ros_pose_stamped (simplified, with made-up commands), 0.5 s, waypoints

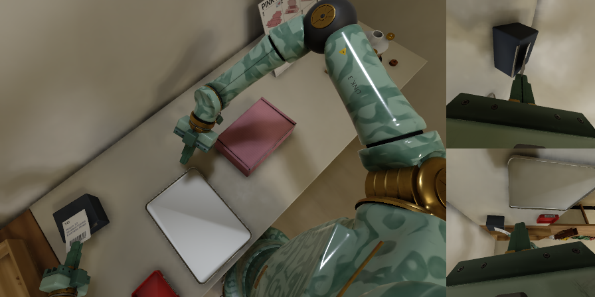R 493 -142 189, 8 67 -74, -99 -2 -13, 0. L 623 232 114, 66 -64 -40, 40 -16 90, 0. Base. Camera 253 -21 827, 24 -31 -92, -83 -55 -3
right_pose: {position: {x: 0.4926, y: -0.1425, z: 0.1892}, orientation: {x: -0.682, y: 0.635, z: 0.212, w: 0.294}}
right_gripper: {position: 0.0000}
left_pose: {position: {x: 0.6234, y: 0.2319, z: 0.1136}, orientation: {x: 0.742, y: 0.389, z: 0.172, w: 0.518}}
left_gripper: {position: 0.0002}
base: {forward: 0.0000, left: 0.0000, turn_left: 0.000}

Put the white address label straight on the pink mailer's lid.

right_pose: {position: {x: 0.4928, y: -0.1424, z: 0.1891}, orientation: {x: -0.682, y: 0.635, z: 0.212, w: 0.294}}
right_gripper: {position: 0.0004}
left_pose: {position: {x: 0.5989, y: 0.2527, z: 0.1750}, orientation: {x: 0.742, y: 0.388, z: 0.171, w: 0.519}}
left_gripper: {position: 0.0000}
base: {forward: 0.0001, left: 0.0002, turn_left: 0.000}
